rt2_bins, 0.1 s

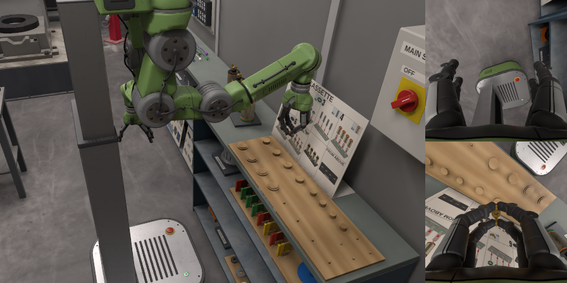R 497 -199 954, 0 1 -100, -56 83 1, 0, tips 18 -7 146, 18 8 146, -18 7 146, -18 -8 146. L 74 431 608, 0 0 -100, 93 -36 0, 126, tips 18 74 147, 18 -74 147, -18 -74 147, -18 74 147. Base. Camera -148 -1076 1622, 31 76 -57, 93 -36 3

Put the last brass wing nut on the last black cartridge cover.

0 128 128 128 128 128 128 255 128 128 128 128 128 128 128 128 128 128 128 128 128 128 128 128 128 128 0 128 128 128 128 128 128 128 128 128 128 128 128 120 147 128
